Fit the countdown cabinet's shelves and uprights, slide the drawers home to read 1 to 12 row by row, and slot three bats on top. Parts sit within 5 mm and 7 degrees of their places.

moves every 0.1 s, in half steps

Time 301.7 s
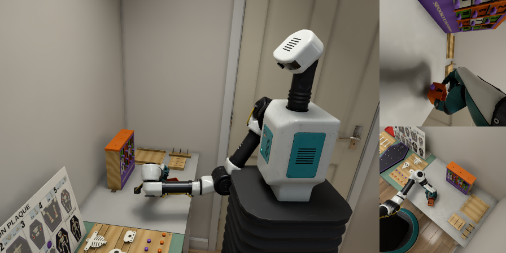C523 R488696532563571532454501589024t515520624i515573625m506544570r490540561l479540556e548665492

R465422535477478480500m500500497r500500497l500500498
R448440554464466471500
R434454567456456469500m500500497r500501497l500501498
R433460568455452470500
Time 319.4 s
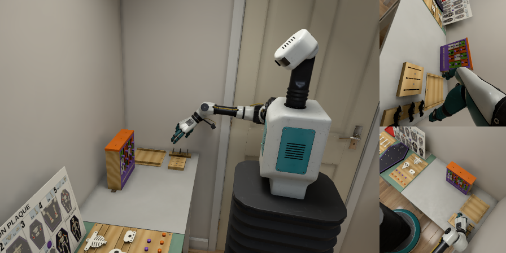C523 R500676609462588529433496426091t515494624i523600626m507601625r490540566l478539560e605624582

R516530523483550489500t500513500i501489500m500487500
R520536525481556490500t500513500i500489500m500488500
R520536528481558492500t500514500i500489500m500488500
R522538529480560494500t500515500i500489500m500488500
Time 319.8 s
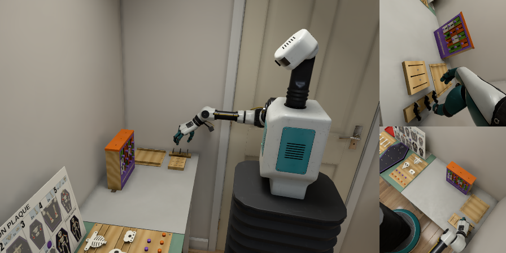C523 R504683615479594528411494454057t515512624i524584626m506585625r490540566l478539560e606628580

R522538532481560497500t500511500i500488500m500488500
R522538532481560500500t500509500i500488500m500488500
R523538530483556503500t500508500i500487500m500488500
R521534523485548504500t500509500i500488500m500488500
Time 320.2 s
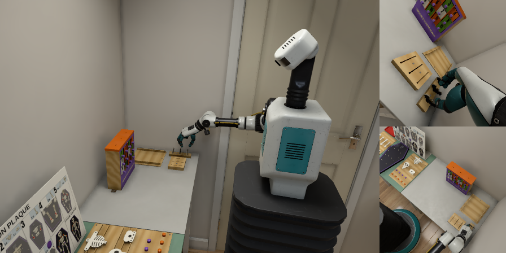C523 R509692621490597522401491494030t515525624i524569626m506570625r490540566l478539560e607633577

R515522517489534505500t500505500i500494500m500495500
R509510508495518504500t500503500i500496500m500495500
Ri500498500m500499500
Rt501505498i499495499m500497499r500500499l501501499
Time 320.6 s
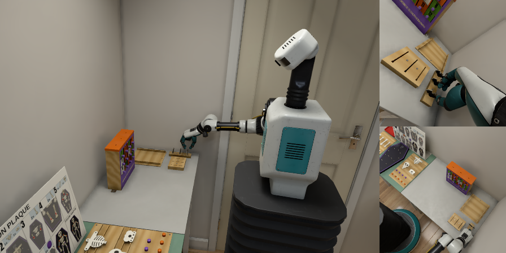C523 R511695624491598518401489510017t515530625i524562626m506563625r490540566l478539560e608636575

Rt500503499i500498499r499500500l501500500
Rt501508498i499496499m500496499r500500498l500500498
R499496497t500499500i500501500m500500501r500500501l500499500
Rt500504499i500498499m500498499r500500499l500500499
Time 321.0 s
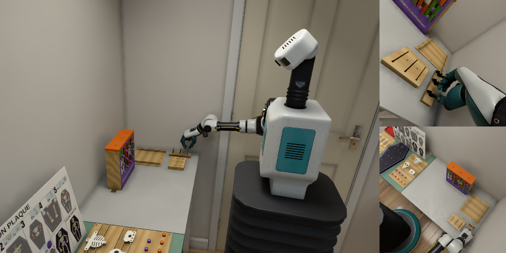C523 R511695624491598518401489510008t516536623i523558625m506560624r490540565l478539559e608636575

R499506497t499497502i501503501m500502501r500500501l500500501
R499522497
R499536497
R501540498i500501500
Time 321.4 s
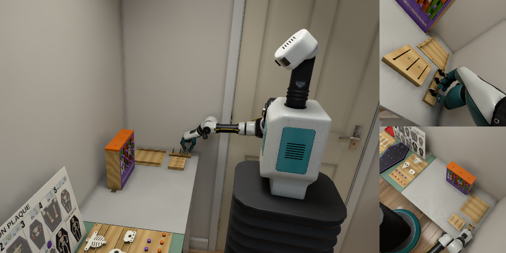C523 R511699624491598518401489510013t515533625i524561626m506562625r490540566l478539560e607639573

R501530498
R499514497
hold
hold
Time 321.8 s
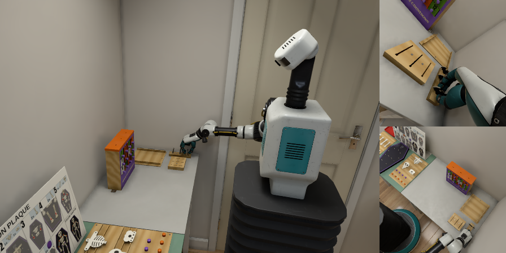C523 R511704624491598518401489510014t515533625i524561625m506562625r490540566l478539560e605642571

hold
Rt500507500i500495500m500495500
hold
Rt500507500i500495500m500495500
Rt500506500i500494500m500495500
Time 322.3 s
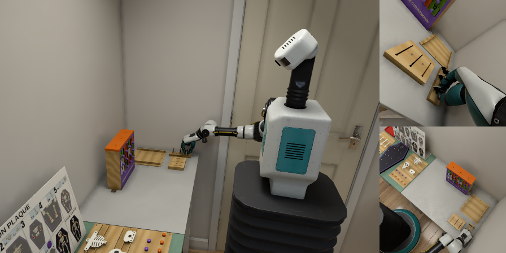C523 R511704624491598518401489510003t515539625i524556626m506557625r490540566l478539560e605642571

R501484498t500502499i500495500m500495500
R501462498i500495500m500494500
R499438497t501508497i499497498m500498498
R499420497t501515495i498496498m499497497r500500498l501501498
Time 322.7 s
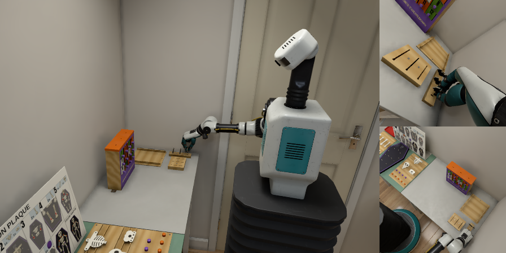C523 R511696624491598518401489510000t515538625i524552626m507553626r490540566l478539560e607638574

R486412488501502503500t502520493i498495497m499496496r500500497
R468412476501504506500t502517494l501501497
R444422461502506511500m500493497r500500497
R427434451502506516500t502515495i498493497r500500497l501500498
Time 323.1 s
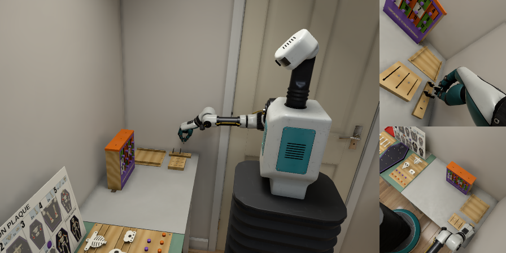C523 R503681619486597520402484512000t515541624i524554626m507555625r490540562l479540556e609630578

R415444444501506517500l500500498
R410446443502506518500r500500497l500500498
R410444443502506518500
R410444443503504517500r500501497l500501498
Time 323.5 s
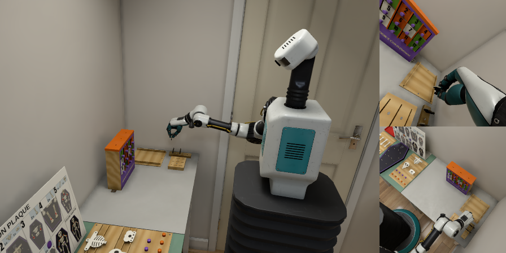C523 R486670608475595521405472516000t515541625i523554625m507555625r490540559l479540554e597644570

R413444443502504516500
R412444442502504516500
R412444444501504517500r500501498l500501498
R412446444501504517500
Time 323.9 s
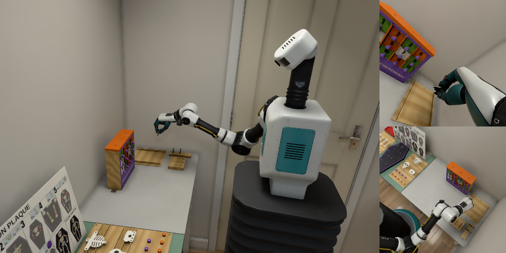C523 R468660597466591522409462518000t515541625i523554625m507555625r490541557l478541552e578653558

R412446444502502516500
R413446443502502516500r499502499
R413442443502502516500
R413444443503502517500
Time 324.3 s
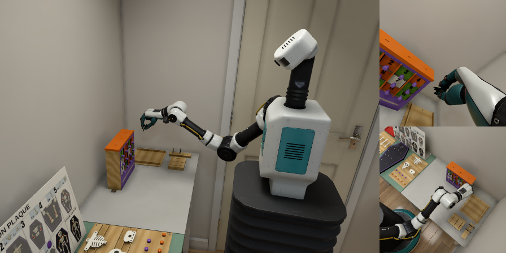C523 R450649586457587523414453519000t515541625i523554625m507555625r490543556l478542551e559654544

R417448445503500517500
R415456447502498516500
R428476457501498513500
R450506474
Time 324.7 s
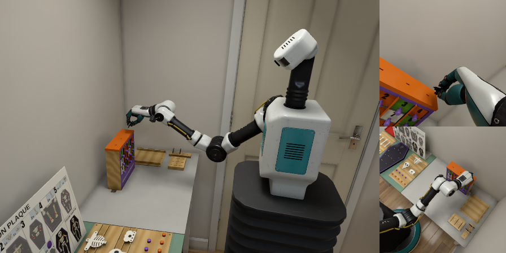C523 R434643577449583524418445518000t515541625i523554625m507555625r490543556l478542551e545650533

R476522489
R493514496
hold
R502496497
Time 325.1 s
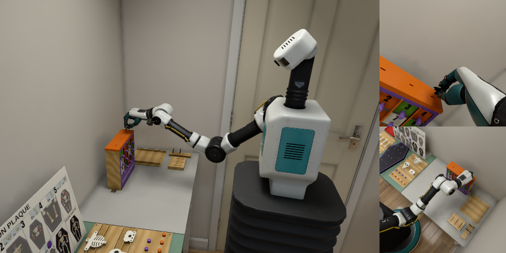C523 R432646577449583524419444518000t515541625i523554625m507555625r490543556l478542551e544650531

hold
R501498496502500501500
R502504497504494501500
R503512495507490500500t502514495m499492496
R504512498507490500500
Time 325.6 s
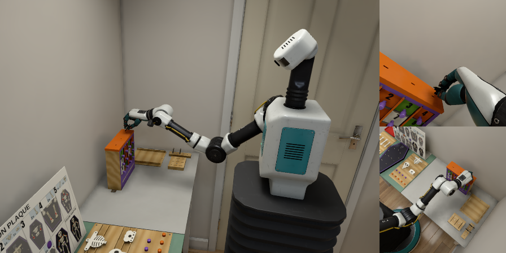C523 R432647576448582524418444514000t515541625i523554625m507555625r490543556l478542551e545650531

R502508497
R501502498
R502502497
R505500496
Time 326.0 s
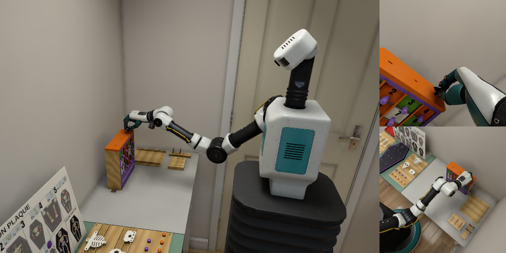C523 R432649576447581524418444511000t515541625i523554625m507555625r490543556l478542551e545651531

R507500497498500499500
R504498498498500492500
R498496499498500484500
R491494499497500472500
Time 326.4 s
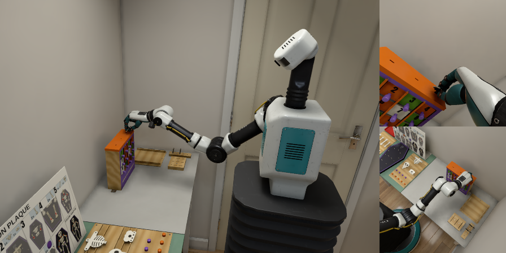C523 R433650576451584524416448512000t515541625i523554625m507554625r490543556l478542551e544650532

R488492499495500463500
R486492500495500461500
R484494499495500461500
R484496499495500463500
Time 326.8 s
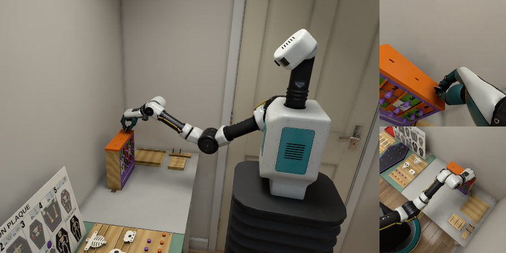C523 R431650577474594521405471513000t515541625i523554625m507554625r490543556l478542551e533638532

R487498498497500469500
R491498499498500477500
R497498498500500486500
R501498496
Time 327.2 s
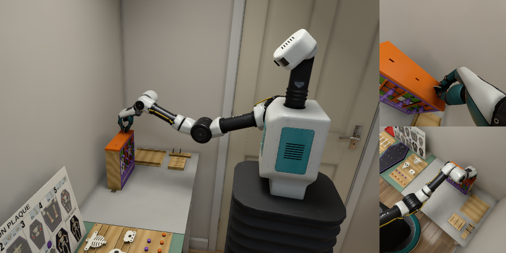C523 R429650577491598519402488513000t515541625i523554625m507554625r490543556l478542551e526626531

R501500496
hold
hold
hold
Rt501507498i500497499m499496498
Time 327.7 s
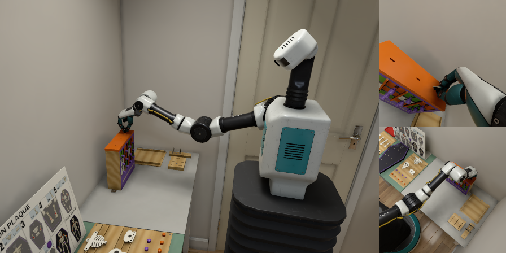C523 R429651577492598519402489513000t515541625i523554625m507554625r490543556l478542551e526625531

Rt500501500i500500501m500499500
Rt500498500i500502500m500502500
Rt500496500i500504500m500504500
Rt500492499i500510500m500508499r500499502l500499501
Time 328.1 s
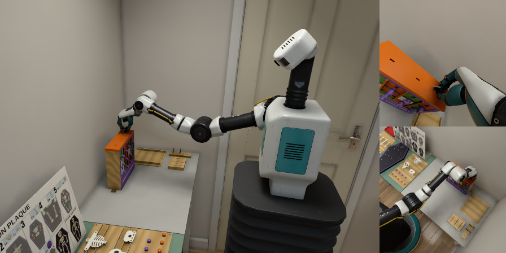C523 R429651577491598519402489513004t515538625i523557626m507557625r490543556l478542551e526625531

Rt500492499i500507500m500507500r501497503l500500503
Rt500495499i500503499m500503500r500499505l500499503
Rr500499503l501498506
R504484498i500499500r500501505
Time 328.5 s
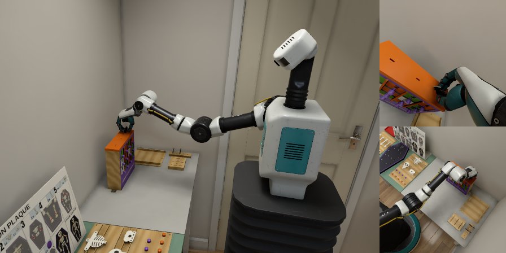C523 R429651577491598519402489513015t515532624i523561625m507562625r490541561l478540556e526626531

R504462498m499499500r500499505l500500503
R513446506497502501500r500499505l500500502
R531450518496504499500
R554476534494506501500
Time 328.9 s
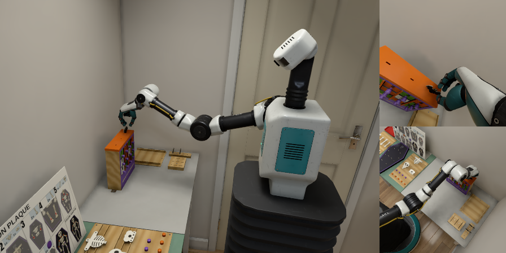C523 R432643579492598518402489515014t515532624i523561625m506561625r490540566l478539559e526624533

R575512547493508503500t500501501
R587542553493506503500l501500501
R588552556496504502500
R588552556
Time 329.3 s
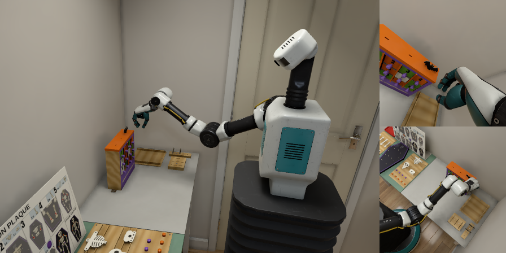C523 R448651590490598515403487519014t515533625i523561625m506561625r490540566l479539560e538637542

R586554552
R584554551501496498500
R583558552501494498500
R583560552501494498500
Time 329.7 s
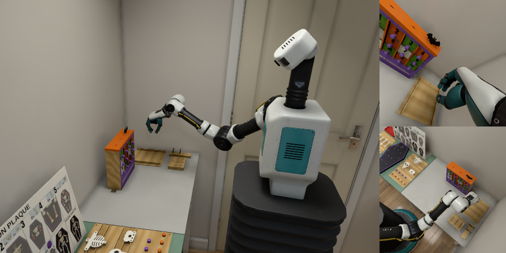C523 R465662601490598515402488517013t515533625i523561625m506561625r490540566l479539560e555645553

R581564551501494498500
R580566550501494498500
R578568549501494498500
R577568546501494498500
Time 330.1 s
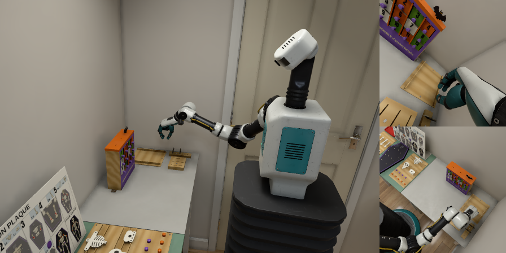C523 R480676612491598516401489513013t515533625i523561625m506561625r490540566l479539560e574647563

R577570546503494499500
R577570546503496499500
R575568547503498499500
R563556539503498499500
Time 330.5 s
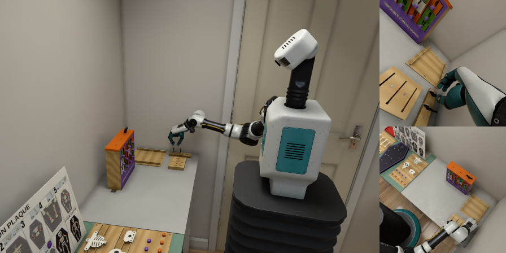C523 R494690621491598517401489510013t515533625i523561625m506561625r490540566l479539560e589645568

R549544530503500499500
R531524515503500499500
R514510507
hold
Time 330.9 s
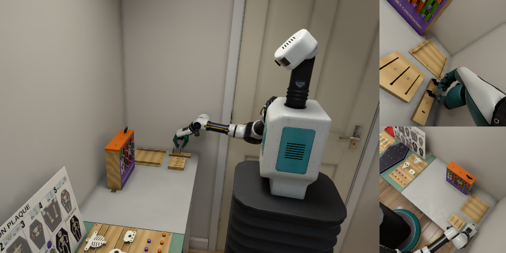C523 R500696625491598518401489510013t515533625i523561625m506561625r490540566l479539560e594644570

hold
hold
R501514496
R501530496
R501540496
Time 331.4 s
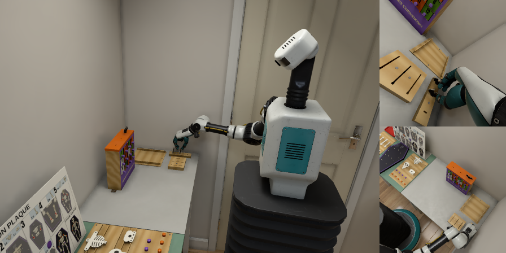C523 R500699625492598518401490510013t515533625i523561625m506561625r490540566l479539560e592646569

R501534498
R502522497
hold
hold
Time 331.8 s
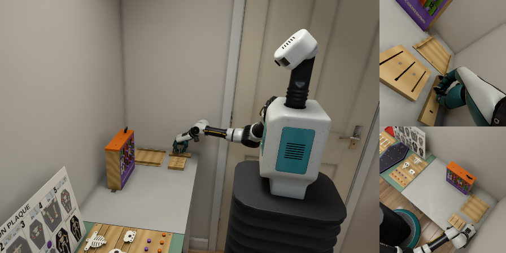C523 R500704625491598518401490510013t515533625i523561625m506561625r490540566l479539560e591647567

hold
Rt500507500i500495500m500496501
hold
Rt500507500i500494500m500495500
Rt500506499i500494499m500494499
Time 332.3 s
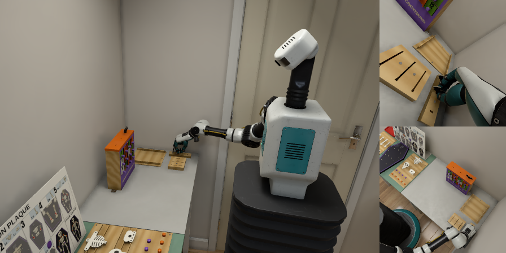C523 R500704625491598518401490510003t515539625i524557626m506557626r490540566l479539560e591647567

R501484498t500502500i500494500m500494500
R499462497t500502499i500498500m500495500
R499436497t501508498i499498499m500499499r500500499l500500499
R499416494t502515495i499497498m500498497r500500497l500500497
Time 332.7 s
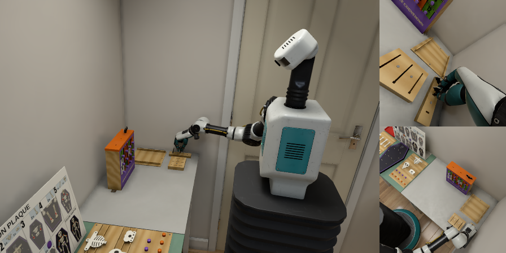C523 R500698625491598518401490510000t515538625i524554626m506553626r490540566l479539560e593645569

R488408485501502503500t502519493i499494497m500496496
R468414465500502507500t502516494m500493496r500500497
R448424444501502510500i498492497r500500497l501501498
R433434431501502513500t501514495l501501498
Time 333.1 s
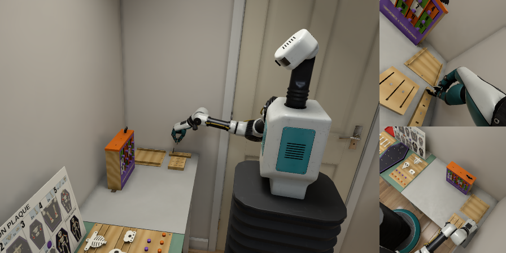C523 R494682619488597519402486511000t515542624i524554625m507555625r490540562l479540557e595642571

R424442423501504513500r500500497l501501498
R422446422503504514500r500500497l500500498
R422446422502502516500
R424446423502502516500r500501497l500500498
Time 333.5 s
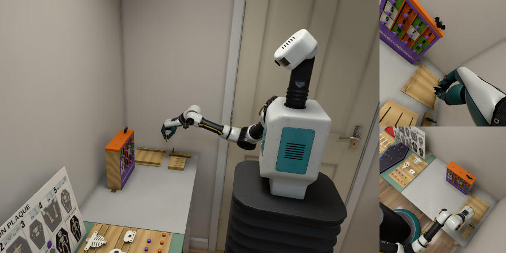C523 R479671604479596520404476513000t515541625i524554625m507555625r490540559l479540554e584650563

R425446422502502516500
R423446420502504516500
R425446422501504517500r500501499l500501498
R423444420501504517500
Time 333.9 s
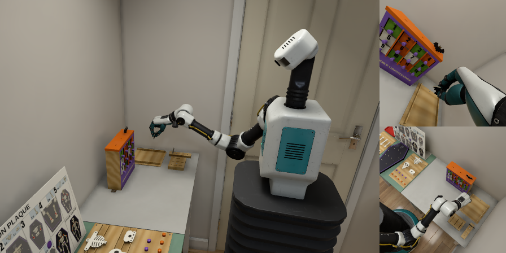C523 R464661589470593521407466515000t515541625i524554625m507555625r490541557l479541552e568656549

R425446422502502518500
R425446422502502518500t502515494r499501499
R426446423502502518500
R426444423502504518500
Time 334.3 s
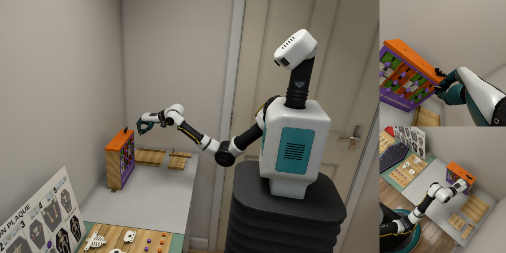C523 R448651574459588523412455516000t515542624i524554625m507555625r490542556l478541551e554657533

R425450424502504518500
R427458425501504517500
R435478438500502514500
R455506463
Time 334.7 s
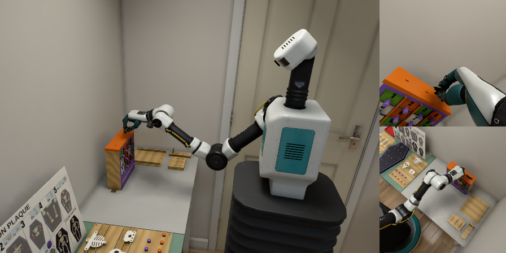C523 R433643560450583524418446518000t515542624i524554625m507555625r490542556l478541551e543653518

R475522483502500504500
hold
hold
hold
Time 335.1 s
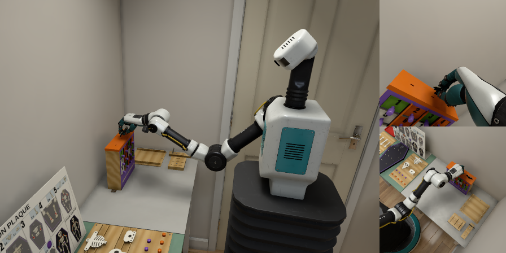C523 R430646558449582525419444518000t515542624i524554625m507555625r490542556l478541551e542652516

hold
R504504498502494501500
R506510499503488499500
R504512501503488499500
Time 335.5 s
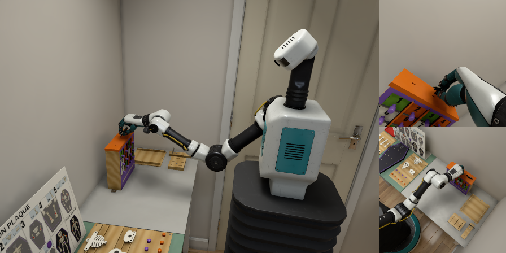C523 R430648558448582524418444514000t515542624i524554625m507555625r490542556l478541551e543653517

R503506499
hold
R502500497
R503500495
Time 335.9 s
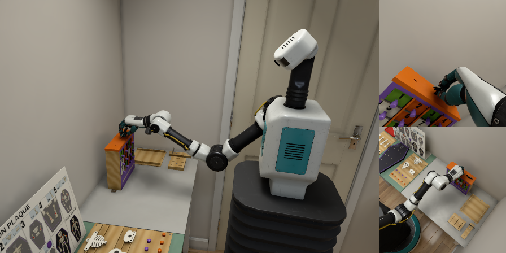C523 R431649559447582523418444512000t515542624i524554625m507555625r490542556l478541551e544653518

R505500496
R504498498500500493500
R500496500498500484500
R493494500497500472500
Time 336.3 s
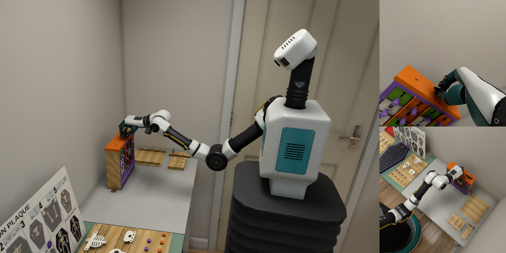C523 R431650559451584522416448512000t515542624i524554625m507555625r490542556l478541551e543652519

R488494499495500463500
R485492497495500461500
R484494499495500461500
R486496500495500461500
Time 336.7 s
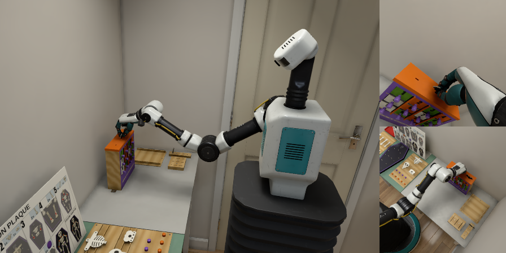C523 R429650559474594519405471513000t515541624i524554625m507555625r490542556l478541551e532641520

R488498499496500466500
R492498497498500477500t502514495m498492496r500501500
R495498497499500487500
R499498497
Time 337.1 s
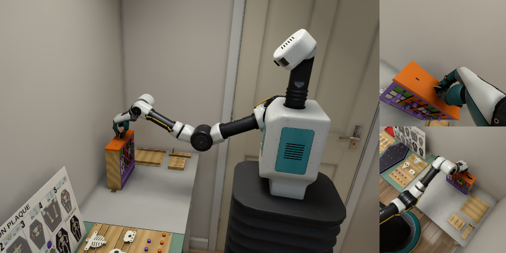C523 R427650559491598518402489513000t515541624i524554625m506555625r490543556l478542551e525630521

R501500498
Rm500493497
hold
hold
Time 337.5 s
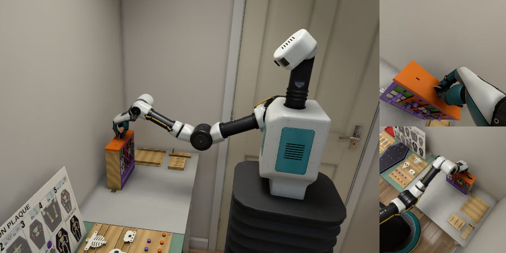C523 R427651559492598517401489513000t515541625i524554625m506555625r490543556l478542551e525630521

Rt502511496i499494498m500495498
Rt501504499i500498499m500498499
Rt500499500i500501500m500501500
Rt500497500i500503500m500503500
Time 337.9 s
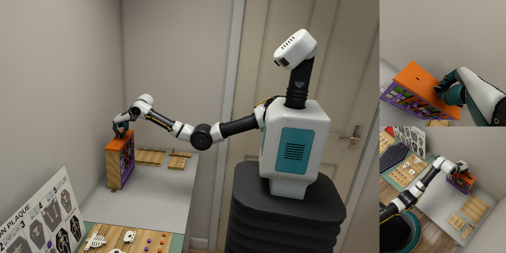C523 R427651559491598517401489513000t515540625i524555625m506555625r490543556l478542551e525630521

Rt500495500i500505500m499505500
Rt500491500i500508500m500508500r500499502l500499504
Rt500493500i500505500m500504500r500498506l500499503
Rt500496500r500499504l501498506
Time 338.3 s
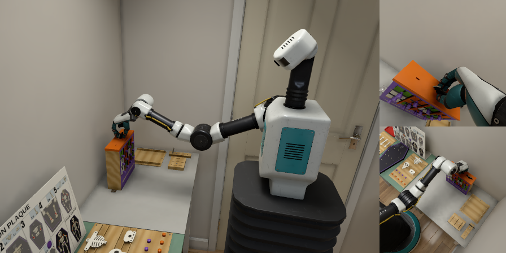C523 R427651559492598517401489513014t515532625i524562625m506562625r490542559l478541553e525630521

R502492497l500499503
R502472497t500501500r500500502l500500503
R504450501i500499500m501500500l500500502
R519442518498500499500r500500502
